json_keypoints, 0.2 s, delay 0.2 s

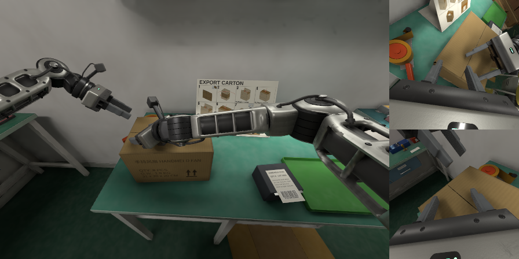R 457 184 209, 47 72 -51, 84 -54 0, 76. L 522 249 253, 11 -70 -71, -91 -35 20, 54. Base. Head 0 42. Camera 122 -1 526, 74 0 -67, 0 -100 0
{"right": {"points": [401.0, 97.6, 270.6, 416.5, 210.2, 209.0, 497.3, 157.9, 208.8]}, "left": {"points": [508.5, 332.9, 337.7, 488.1, 236.0, 260.5, 556.0, 262.1, 245.5]}, "base": [0.0, 0.0, 0.000], "head": [0.001, 0.734]}

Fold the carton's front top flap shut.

{"right": {"points": [402.0, 97.3, 262.8, 416.8, 208.5, 198.4, 497.5, 156.2, 198.5]}, "left": {"points": [506.5, 340.8, 333.4, 498.9, 234.9, 266.3, 555.0, 274.7, 238.3]}, "base": [-0.1, 0.0, 0.000], "head": [-0.001, 0.734]}
